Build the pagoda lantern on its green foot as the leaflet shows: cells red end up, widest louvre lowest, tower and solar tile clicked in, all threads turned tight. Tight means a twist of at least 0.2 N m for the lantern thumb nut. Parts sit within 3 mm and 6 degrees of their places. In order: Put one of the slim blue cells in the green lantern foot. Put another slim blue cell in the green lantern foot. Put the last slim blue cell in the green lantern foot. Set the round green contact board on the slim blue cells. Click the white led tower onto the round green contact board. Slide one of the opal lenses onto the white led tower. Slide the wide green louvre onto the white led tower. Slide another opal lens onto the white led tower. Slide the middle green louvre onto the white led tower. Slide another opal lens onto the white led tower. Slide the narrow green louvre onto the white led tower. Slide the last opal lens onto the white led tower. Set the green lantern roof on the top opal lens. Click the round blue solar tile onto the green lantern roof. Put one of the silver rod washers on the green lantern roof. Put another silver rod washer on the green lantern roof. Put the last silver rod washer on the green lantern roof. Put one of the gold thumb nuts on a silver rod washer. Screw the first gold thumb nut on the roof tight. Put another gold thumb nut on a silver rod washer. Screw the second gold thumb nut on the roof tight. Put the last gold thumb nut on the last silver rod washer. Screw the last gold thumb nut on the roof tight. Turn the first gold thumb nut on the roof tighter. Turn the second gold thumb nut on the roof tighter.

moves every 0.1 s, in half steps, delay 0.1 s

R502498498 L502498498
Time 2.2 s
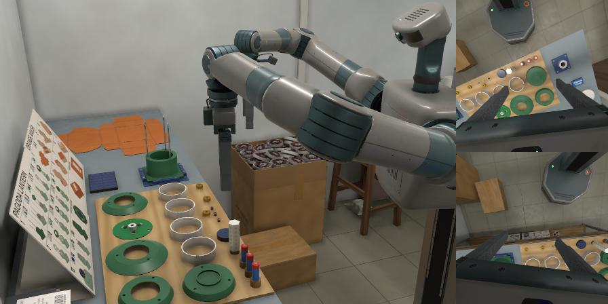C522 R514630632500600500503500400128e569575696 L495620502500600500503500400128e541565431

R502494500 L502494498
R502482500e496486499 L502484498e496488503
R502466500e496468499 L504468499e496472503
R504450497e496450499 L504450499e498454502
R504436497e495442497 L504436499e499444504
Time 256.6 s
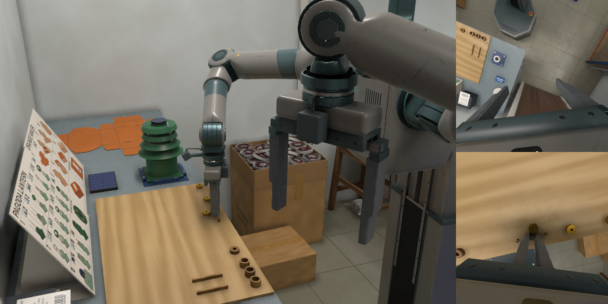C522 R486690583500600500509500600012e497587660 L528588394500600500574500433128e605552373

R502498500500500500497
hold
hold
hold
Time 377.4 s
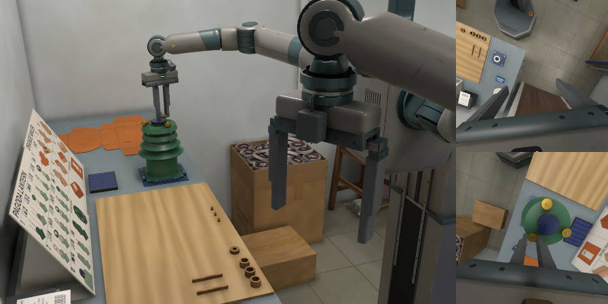C522 R435640682500600500410500455024e521567682 L528588394500600500574500433128e605552373

R508496499500634500500e502494500
R508496499500636500500
R508496497500636500500
R508496497500636500500
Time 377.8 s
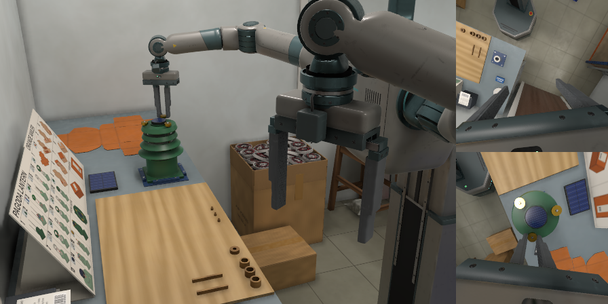C522 R436640682500600500407500536024e522566682 L528588394500600500574500433128e605552373

R507496495500636500500
R505496495500630500500
R505496495500594500500
R504496497500548500510
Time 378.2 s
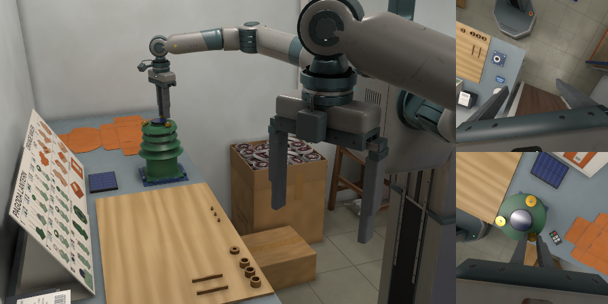C522 R437640682500600500452500588024e522567683 L528588394500600500574500433128e605552373

R502496500500480500504e493492495
R500498502500424500500
R499498504500386500500
R499498504500370500500
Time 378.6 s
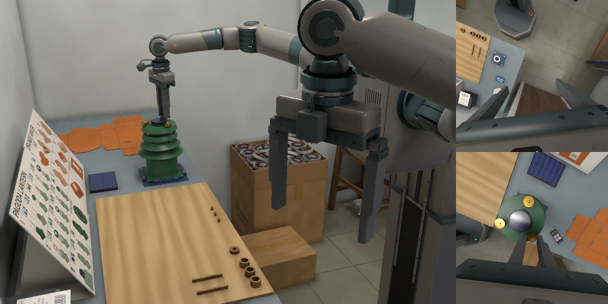C522 R436640682500600500432500573028e522566683 L528588394500600500574500433128e605552373

R498498502500366500500
R498498500500364500500
R498498500500364500500e487498492
R498498500500364500500
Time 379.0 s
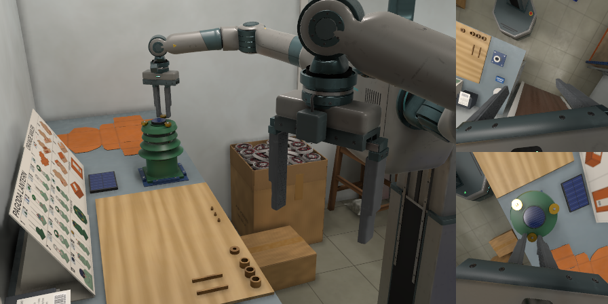C522 R436640682500600500401500517028e521567682 L528588394500600500574500433128e605552373

R496496499500364500500
R498496498500370500500
R498498498500406500500
R502498498500454500472
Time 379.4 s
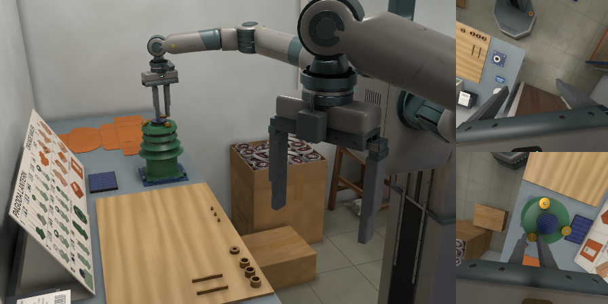C522 R435640682500600500419500441028e520567682 L528588394500600500574500433128e605552373

R504498499500520500500
R506498501500576500500e498496498
R508498501500614500500
R508498501500630500500
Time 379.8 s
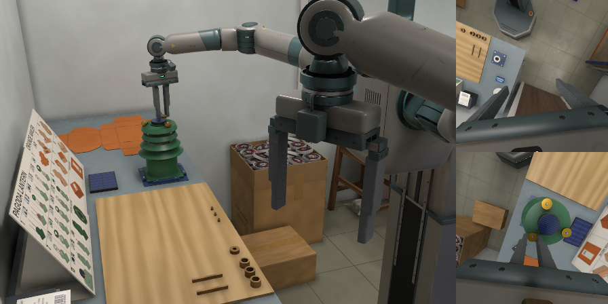C522 R435640682500600500407500463024e521567682 L528588394500600500574500433128e605552373

R508498499500634500500
R508498499500636500500e502494500
R508498497500636500500
R508498497500636500500
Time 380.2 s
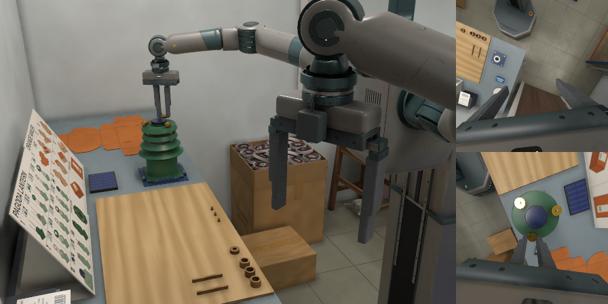C522 R436640682500600500407500536024e522566682 L528588394500600500574500433128e605552373

R507498495500636500500
R505498495500630500500
R503498495500594500500
R504496497500554500500
